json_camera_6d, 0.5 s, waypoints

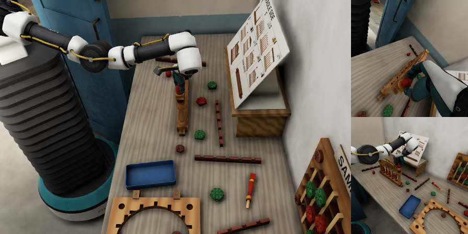R 19 -115 1176, 7 67 74, -23 -71 67, 22, tips 13 28 124, 24 66 125, 8 63 125, -10 43 55, -22 42 51. Base. Camera 1024, -6 -68 -73
{"arm": {"position": [0.019, -0.115, 1.176], "rotation": [-0.971, 0.212, -0.106, -0.228, -0.709, 0.668], "gripper": 0.022, "thumb": [0.013, 0.028, 0.124], "index": [0.024, 0.066, 0.125], "middle": [0.008, 0.063, 0.125], "ring": [-0.010, 0.043, 0.055], "little": [-0.022, 0.042, 0.051]}, "base": [0.000, 0.000, 0.000]}

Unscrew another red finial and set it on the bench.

{"arm": {"position": [0.018, -0.111, 1.175], "rotation": [-0.992, 0.122, -0.031, -0.110, -0.721, 0.684], "gripper": 0.023, "thumb": [0.013, 0.026, 0.124], "index": [0.024, 0.069, 0.125], "middle": [0.008, 0.066, 0.125], "ring": [-0.011, 0.042, 0.056], "little": [-0.021, 0.042, 0.051]}, "base": [0.000, 0.000, 0.000]}
